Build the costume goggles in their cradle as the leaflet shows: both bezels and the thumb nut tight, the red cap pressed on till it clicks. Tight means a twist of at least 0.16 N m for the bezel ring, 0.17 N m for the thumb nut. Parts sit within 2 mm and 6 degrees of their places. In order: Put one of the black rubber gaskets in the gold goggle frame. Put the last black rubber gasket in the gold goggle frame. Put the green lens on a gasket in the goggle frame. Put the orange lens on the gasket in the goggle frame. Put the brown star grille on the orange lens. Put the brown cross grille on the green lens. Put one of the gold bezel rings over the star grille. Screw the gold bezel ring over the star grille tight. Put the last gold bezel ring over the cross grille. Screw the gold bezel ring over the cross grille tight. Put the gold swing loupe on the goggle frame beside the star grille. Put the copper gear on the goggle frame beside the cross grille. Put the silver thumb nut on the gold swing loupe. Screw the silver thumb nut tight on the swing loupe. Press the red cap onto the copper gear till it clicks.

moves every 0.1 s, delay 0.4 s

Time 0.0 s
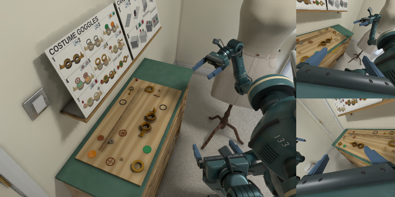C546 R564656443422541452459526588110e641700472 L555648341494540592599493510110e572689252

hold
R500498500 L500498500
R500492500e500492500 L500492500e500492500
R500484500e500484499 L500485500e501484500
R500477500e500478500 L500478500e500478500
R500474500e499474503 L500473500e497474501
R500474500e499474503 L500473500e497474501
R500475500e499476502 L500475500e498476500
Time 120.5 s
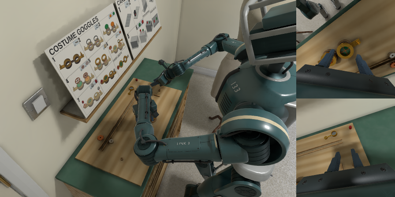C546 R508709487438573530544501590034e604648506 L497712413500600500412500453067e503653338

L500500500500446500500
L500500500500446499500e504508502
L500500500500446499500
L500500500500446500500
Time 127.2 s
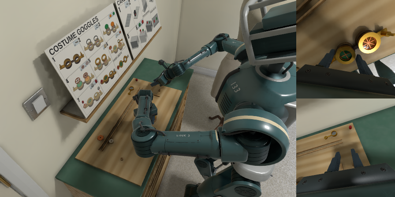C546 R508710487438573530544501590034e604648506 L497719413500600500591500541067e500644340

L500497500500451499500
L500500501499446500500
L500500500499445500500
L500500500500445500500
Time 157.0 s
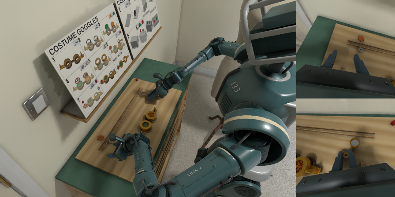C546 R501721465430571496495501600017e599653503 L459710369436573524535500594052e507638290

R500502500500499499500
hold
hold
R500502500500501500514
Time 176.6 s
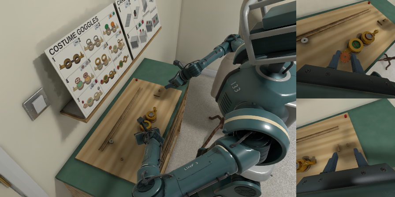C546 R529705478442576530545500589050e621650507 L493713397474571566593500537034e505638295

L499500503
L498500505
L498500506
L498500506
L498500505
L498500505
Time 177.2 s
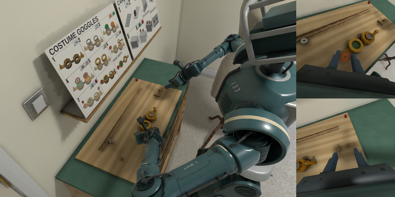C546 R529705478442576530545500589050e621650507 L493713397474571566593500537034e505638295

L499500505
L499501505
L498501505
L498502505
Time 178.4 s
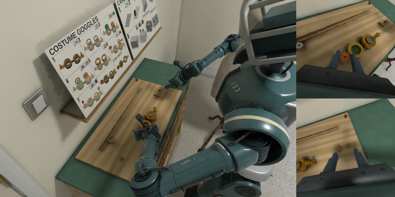C546 R529705478442576530545500589050e621650507 L491715403474571566593500537034e503640301

L500497500
hold
hold
hold
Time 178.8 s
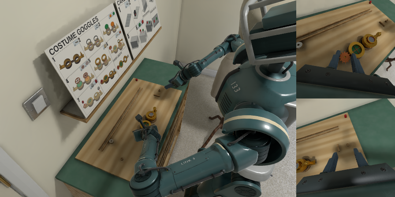C546 R529705478442576530545500589050e621650507 L491715403474571566593500537034e503640301

hold
L500501500
L500502500
L500503500
L500503500
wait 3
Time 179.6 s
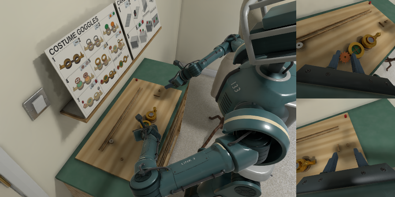C546 R529705478442576530545500589050e621650507 L491716403474571566593500537034e503640301

hold
hold
L500500500500500500514
L500500500500500500505
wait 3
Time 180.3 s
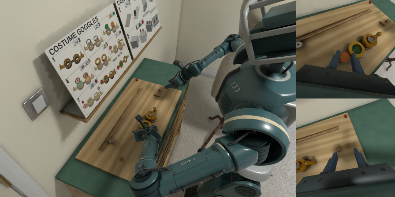C546 R529705478442576530545500589050e621650507 L491716403474571566593500537034e503641301

hold
R492497505500500500493 L496491499500498500500
R482495512500500501500 L489483497499494499500
R470499521500499502493 L478485494498489499500
R461506527501499502493 L470492492497485498500
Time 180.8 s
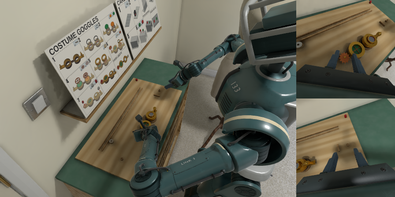C546 R529705478442576530545500589050e621650507 L491716403474571566593500537039e503641301

R456510530501499502493 L465497491497482498500
R455511529501499502495 L464499491498481499500
R456512530501499503500 L464500490499481500500
R456512530501499503500 L464501490499481501500
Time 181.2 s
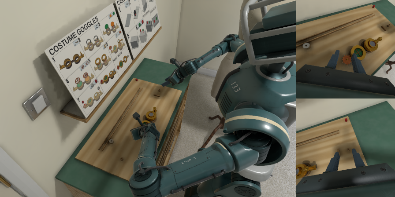C546 R523704482441575529544500590039e618650507 L486711401470572562590499544039e502637301

R456512530501499502500 L465502490500481501500
R457511529501499502500 L466504491501482502500
R461510526501499502500 L469507491501484502500
R467509522501499502500 L474509492501486502500
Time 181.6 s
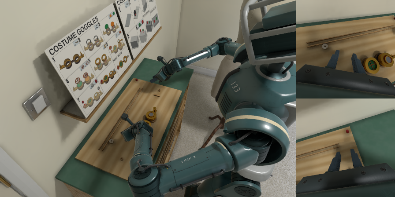C546 R504708495438573530543500590031e607654504 L472711397456574550575499566039e502637302

R477506516 L481508495501490502500
R485504510500500501500 L488508496501494501500
R493502504500500501500 L494504498501497501500
hold
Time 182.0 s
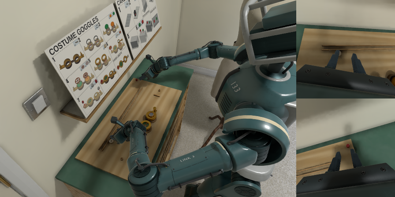C546 R486713507436571530542500591031e594657500 L458712393443573538555500583039e501640306

R500500500
hold
hold
hold
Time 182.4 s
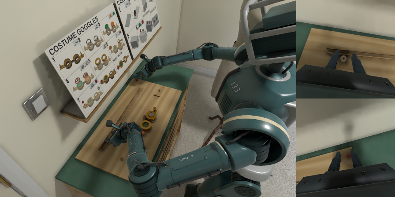C546 R479715511435570530542500591031e588658497 L452715391438572533546500589039e501643308

L500507500499500500496
L500514500
L500517500500500500496
L500515499500500500500
L500511499500500500496
L501507500
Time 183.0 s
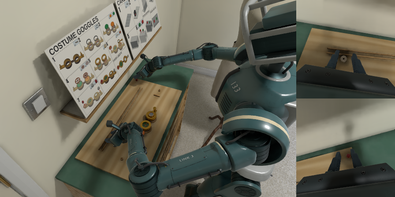C546 R479715511434569530542500591031e588658497 L452716391438571532546500589036e501644308

L500504500
hold
hold
hold
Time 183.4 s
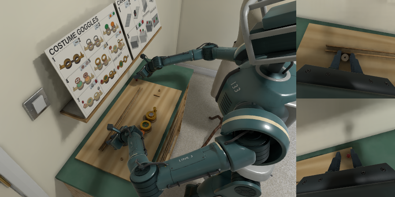C546 R479715511434569530542500591031e588658497 L452722391438572532546500589028e502647309

hold
L500500500500500500497
hold
L500500500500500500497
hold
L500500500500500500497
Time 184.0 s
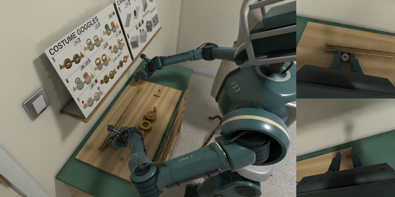C546 R479715511434569530542500591031e588658497 L452723391438572532546500589028e502648310

hold
L500500500500500500497
hold
hold
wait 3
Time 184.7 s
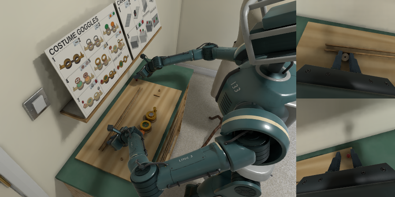C546 R479715511434569530542500591031e588658497 L452723391438572532546500589022e502648310

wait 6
L500487500
L500472500
L500457500
L502450502
L512451510499503499500
L524460519499507499500
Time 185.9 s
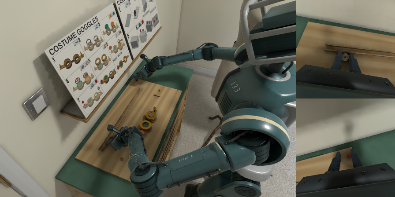C546 R479715511434569530542500591031e588658497 L452722391438572532546500589022e502647309

L536477528499510499500
L543492533499512499500
L546499535499513498500e495499522
L547500535499513499500e495498525
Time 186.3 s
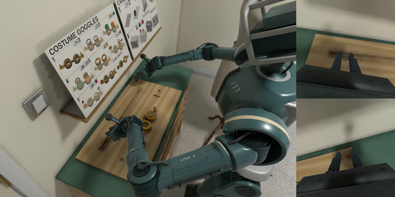C546 R479715511434569530542500591031e588658497 L454702393439572533548500588022e501637306

L547500535500512500500e496502527
L548500536501513500500
L547500536501513499500
L546500535501513500500
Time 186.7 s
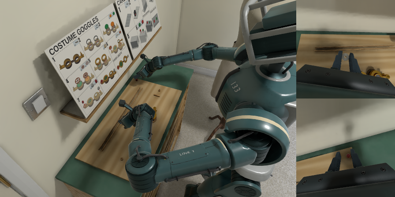C546 R479715511434569530542500591031e588658497 L471696406446574541561501579022e499634311

L546506534501512501500
L544513533501512501500
L534522526501510500500
L524528518501507500500
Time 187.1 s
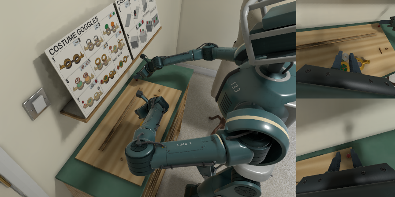C546 R479715511434569530542500591031e588658497 L490696421455573551575500566022e497635323

L515526510501504501500
L509518506
L504509502501501500500
hold
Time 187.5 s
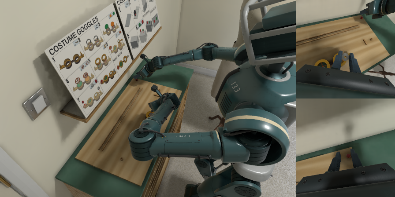C546 R479715511434569530542500591031e588658497 L507701434463572558585500553022e499641336

hold
hold
hold
L499500501
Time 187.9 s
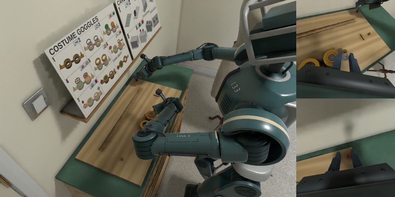C546 R479715511434569530542500591031e588658497 L512710438465572560587501550022e501647340

L497500503
L497500505
L497500505
L497500505
L496500505
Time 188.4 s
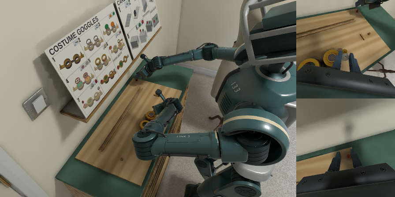C546 R479715511434569530542500591031e588658497 L511710438465571561587500550022e501647339

L496500505
L497500505
L497500505
L497501505
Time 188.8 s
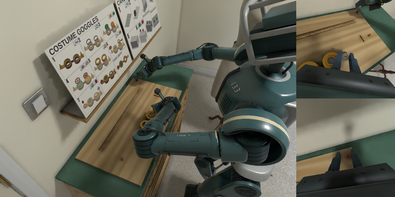C546 R479715511434569530542500591031e588658497 L510710440465571561587500550022e501647341

L497502504
L499503502
L499505501
L500506501
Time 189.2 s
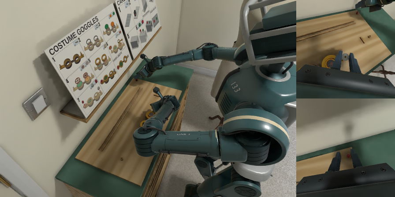C546 R479715511434569530542500591031e588658497 L508710442465571561587500550022e501647342

L500506500
L500507500
L500505500500500500497
hold
